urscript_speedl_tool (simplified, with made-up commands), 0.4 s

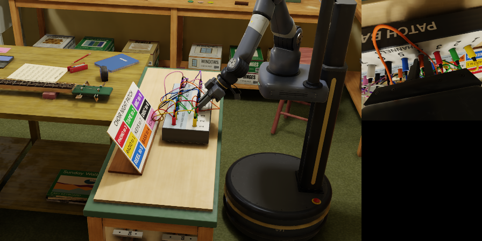R 98 898 1706, -66 75 -5, 8 0 -100, 14. Base. Camera 998, 1 49 87, 100 -2 0

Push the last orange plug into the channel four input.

speedl(in_tool([0.003, -0.001, 0.003, 0.00, 0.00, 0.00]), a=5)
rq_move(189)
set_base([0.000, 0.000, 0.000])
